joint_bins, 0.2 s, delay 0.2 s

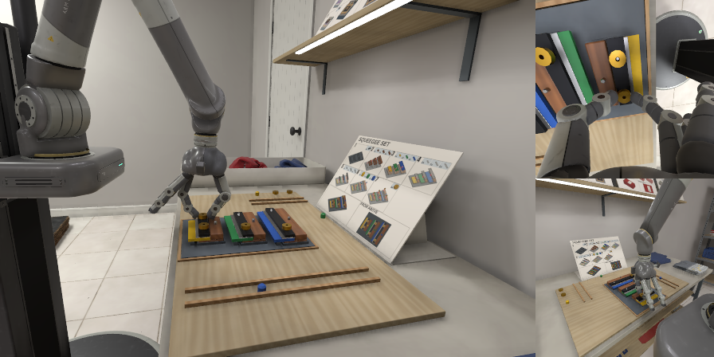R joints 30 18 28 137 -25 36 -173, 403 -26 72, -5 1 -100, -99 11 5, 20, tips 0 -24 176, 30 119 162, 0 19 178, -30 118 163. Torso joints 733. Base. Camera 448 -776 341, 16 96 -23, 99 -16 4

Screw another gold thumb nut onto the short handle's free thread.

125 128 124 128 132 127 144 9 128 128 128 128 129 127 128 128 128 128 123 132 128 128 128 128
